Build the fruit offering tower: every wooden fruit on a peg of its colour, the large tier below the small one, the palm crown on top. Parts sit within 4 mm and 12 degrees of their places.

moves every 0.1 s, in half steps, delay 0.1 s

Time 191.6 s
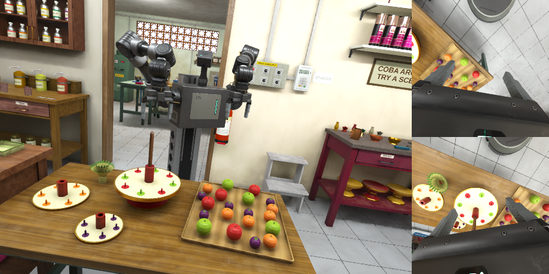C516 R450562514500600500588500548110e405485558 L547557551500600500588500548110e562474621

hold
R500496500 L500496500
R500490500e500490500 L500490500e500490500
R500480500e500480500 L500480500e500480500
R501470502e499470498 L501470502e502468499
R501462502e499462498 L501462502e500460500
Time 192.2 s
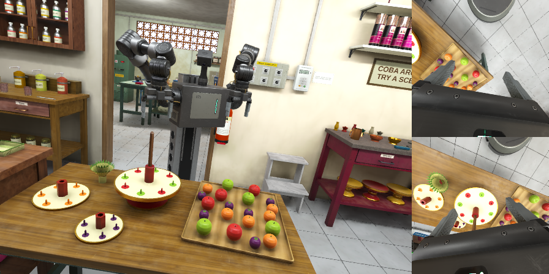C516 R450560514500600500588500548110e405484558 L547555551500600500588500548110e562472621

R500452500e500452500 L501452502e500454500
R500444500e503448503 L500444500e497450503
R500442500e504448505 L498442501e498450504
R501448502e503452503 L500448500e498452501
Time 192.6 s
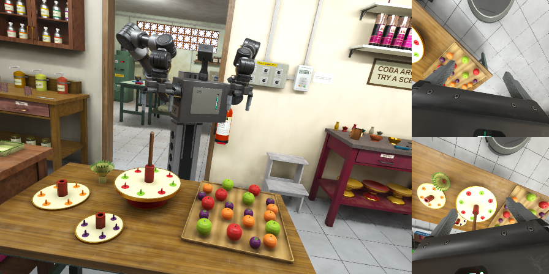C516 R450552514500600500588500548110e405475558 L547546551500600500588500548110e562464621

R500452500e500454500 L500454500e500454500
R500456500e500456500 L500456500e500456500
R500456500e500456500 L500456500e500456500
R501456502e500456500 L500456500e500456500
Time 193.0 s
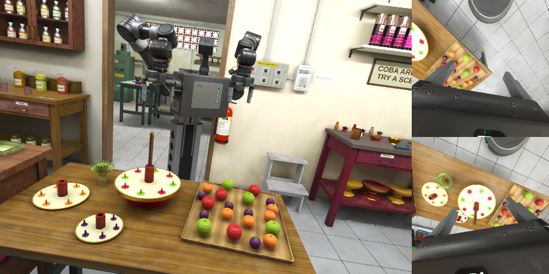C516 R450543514500600500588500548110e405466558 L547537551500600500588500548110e561454622

R500456503e500456500 L501456502e502456499
R500454500e500454500 L501454502e500454500
R500454500e500454500 L501456502e500454500
R500452500e500454500 L500454500e500454500
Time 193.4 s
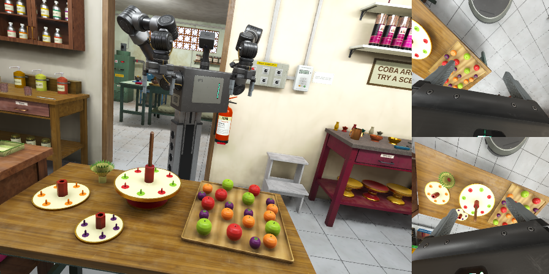C516 R450533514500600500588500548110e405457558 L547527551500600500588500548110e561446622

R500456500e500456500 L500456500e500454500
R500456500e499456498 L500456500e500454500
R500456500e500456500 L500456500e500454500
R501454502e500454500 L500454500e500454500
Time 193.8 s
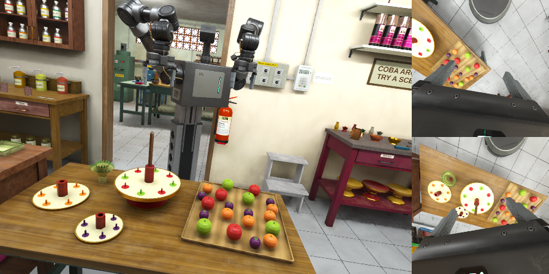C516 R450524514500600500588500548110e405448558 L547518551500600500588500548110e561437622

R501452502e501452502 L500452500e500454500
R501454502e500454500 L501454502e500454500
R500452500e500454500 L500452500e500454500
R500454500e500454500 L500452500e500454500
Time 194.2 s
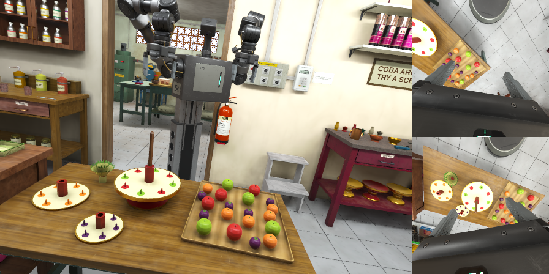C516 R450515514500600500588500548110e405439558 L547509551500600500588500548110e561428622

R500456500e500456500 L498456501e500456500
R500456500e500456500 L500456500e500456500
R500456500e500456500 L501458502e500456500
R500458500e499456498 L501458502e502456499
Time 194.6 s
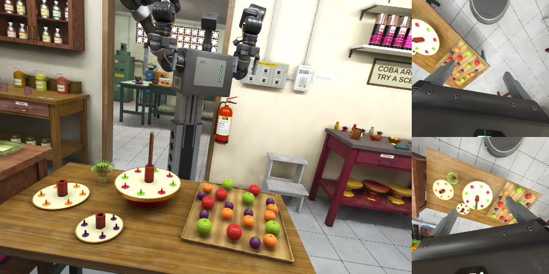C516 R450506514500600500588500548110e405430558 L547500551500600500588500548110e561419622

R501464502e496458495 L501464502e503456497
R500474503e496468495 L500474500e503464495
R500484500e497482497 L500486500e502480496
hold
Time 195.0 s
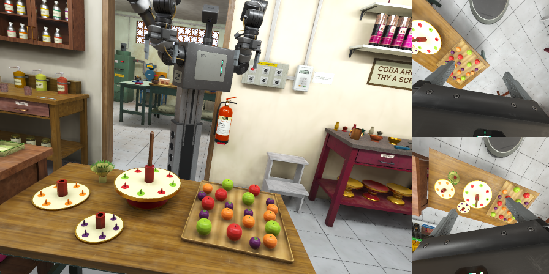C516 R450499514500600500588500548110e405422558 L547493552500600500588500548110e562411621

R500498500
hold
hold
hold
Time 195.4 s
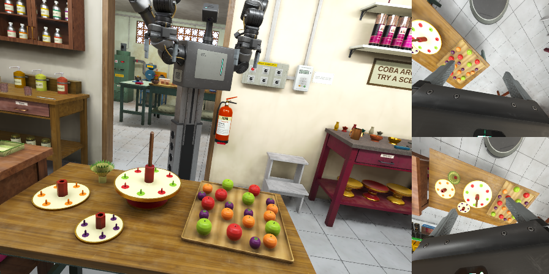C516 R450498514500600500588500548110e404421557 L547493551500600500588500548110e562410621

B500500495
L500498500 B500500486
B500500473
R496500501 B500500461
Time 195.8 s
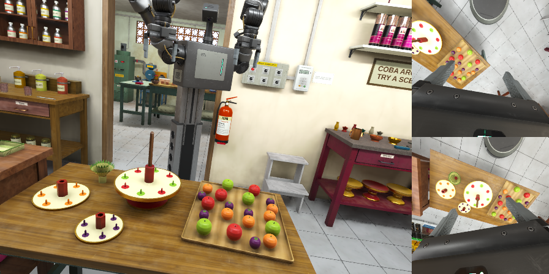C516 R448498515500600500589500546110e403421559 L546492551500600500588500547110e561410620

R493500501 L494498500 B500500449
B500500439
L496498501 B500500431
B500500425
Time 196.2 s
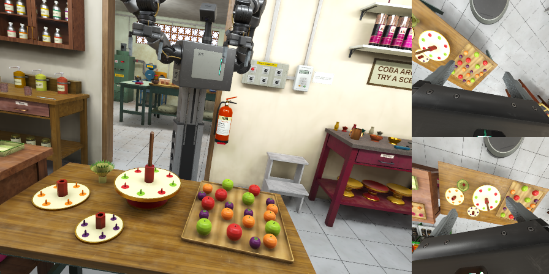C516 R429498522500600500594500534110e390421572 L530492544500600500594500534110e555410611

R500498503 L498500501 B500500420
B500500418
B500500416
R498500501 B500500418
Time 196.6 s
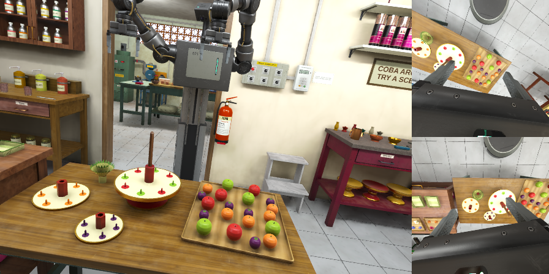C516 R400498539500600500599500513110e373421597 L504492539500600500599500513110e543410598

B500500421
B500500425
B500500433
B500500441
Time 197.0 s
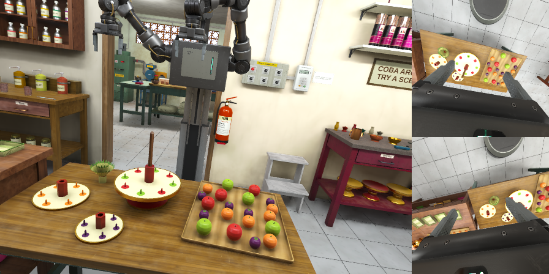C516 R377498560500600500600500493110e362421625 L479492539500600500600500493110e528410589

R504498499 B500500452
L504498499 B500500463
B500500475
R505498496 L506500498 B500500487
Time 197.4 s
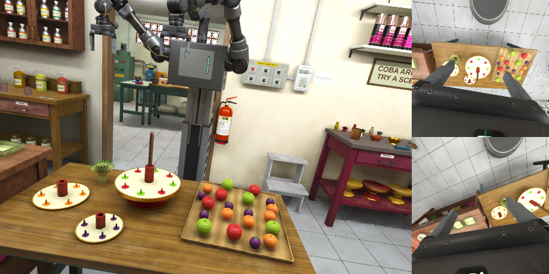C516 R362498581500600500597500476110e358421644 L459492543500600500597500476110e517410584

B503500497
B511500501
R502500496 B523500501
B534500500
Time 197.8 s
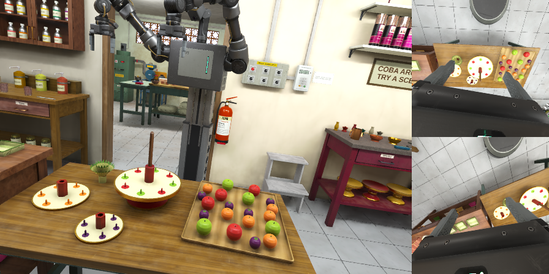C516 R361498583500600500596500474110e358421645 L456492543500600500597500474110e515410582

B544500500
B552500501
B560500501
B565500501
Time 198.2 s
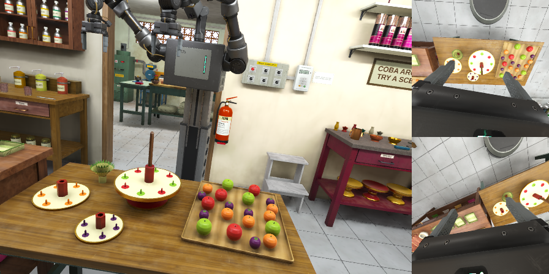C516 R357498570500600500596500474110e353421629 L453492530500600500597500474110e511410566

B569500500
B572500500
B571500500
B571500500
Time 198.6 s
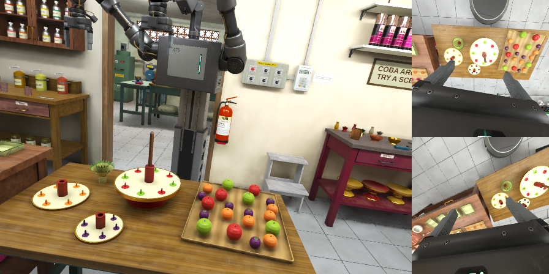C516 R350498543500600500597500474110e346421602 L446492503500600500597500474110e504410539

B567500500
R503498503 L503498503 B563500500
B556500501
B548500501
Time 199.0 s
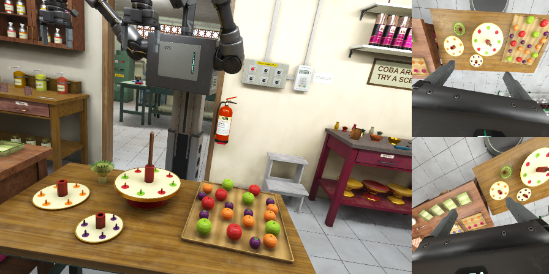C516 R341498512500600500597500474110e339421575 L437493472500600500597500474110e496410513

B538500500
B528500500
B517500500
hold
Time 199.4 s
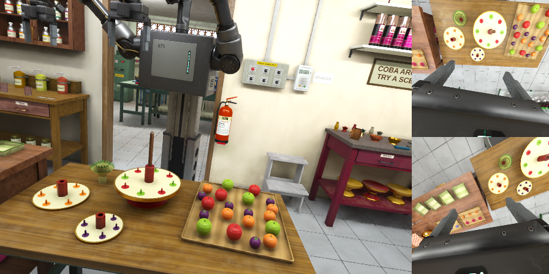C516 R337499495500600500597500474110e335421559 L433493455500600500597500474110e492410497

hold
hold
hold
hold
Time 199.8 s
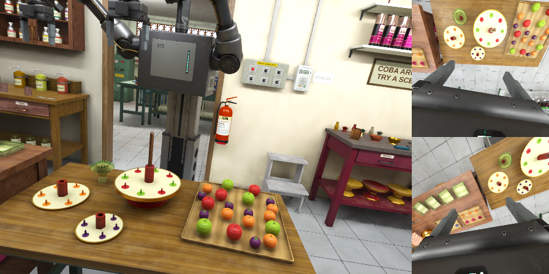C516 R337498495500600500597500474110e334421558 L433492455500600500597500474110e492410495

hold
R483508517507484499460 L516486494500498500460
R468514543513466497460e508492506 L539472496500496500460
R455520561519450497460e515484506 L573482494500488500460
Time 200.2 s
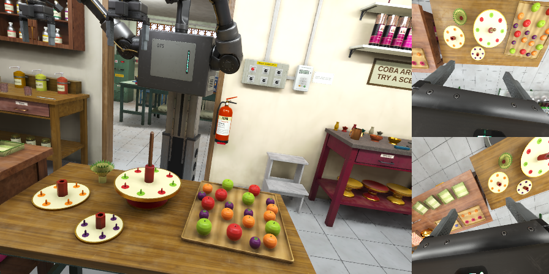C516 R336499495500600501597500477110e334421558 L434492454500600500597500474107e492409495

R452522564520442499460 L598512489500480500474
R449526561521440503462 L603548479500470500500e578496463
R451530554519438505500 L592576475500462500500e577520433
R453534547518438506500 L577596474502458499500e570538415
